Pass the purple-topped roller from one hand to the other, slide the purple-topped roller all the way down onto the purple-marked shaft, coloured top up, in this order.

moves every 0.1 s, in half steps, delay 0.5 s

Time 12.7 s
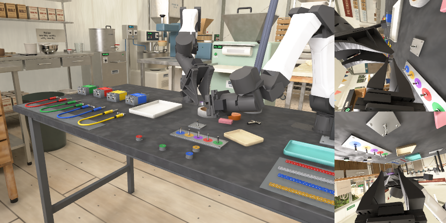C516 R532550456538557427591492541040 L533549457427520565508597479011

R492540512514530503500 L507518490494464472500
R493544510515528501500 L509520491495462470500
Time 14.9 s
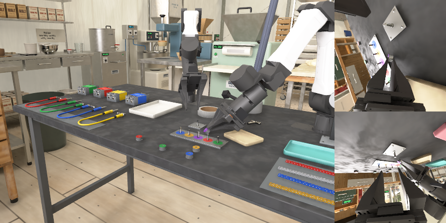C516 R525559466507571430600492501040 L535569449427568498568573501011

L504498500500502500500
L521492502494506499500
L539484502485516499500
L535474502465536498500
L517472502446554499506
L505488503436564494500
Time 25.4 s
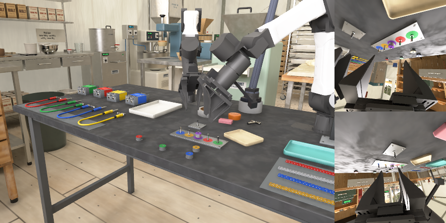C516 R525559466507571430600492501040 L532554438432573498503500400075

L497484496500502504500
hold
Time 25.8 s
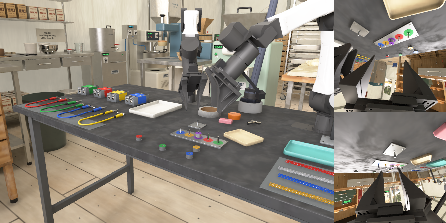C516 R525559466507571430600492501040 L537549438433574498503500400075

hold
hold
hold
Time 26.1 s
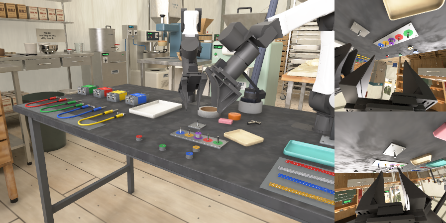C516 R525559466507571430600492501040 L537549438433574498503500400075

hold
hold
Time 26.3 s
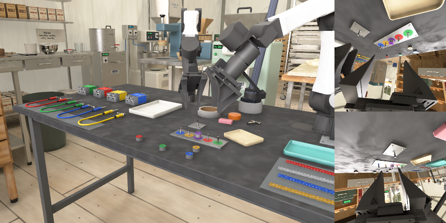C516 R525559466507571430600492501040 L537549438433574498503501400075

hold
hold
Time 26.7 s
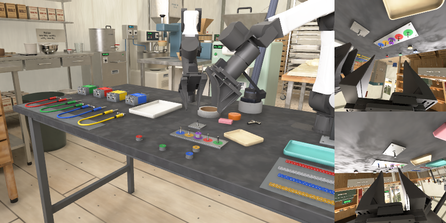C516 R525559466507571430600492501040 L537549438433574498503501400075

hold
hold
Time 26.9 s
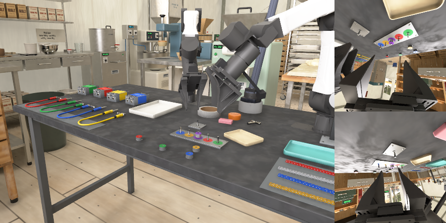C516 R525559466507571430600492501040 L537549438433574498503501400075

hold
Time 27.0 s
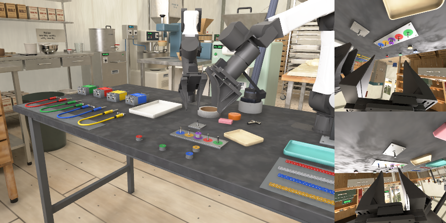C516 R525559466507571430600492501040 L537549438433574498503501400075

hold
hold
L498486499
done
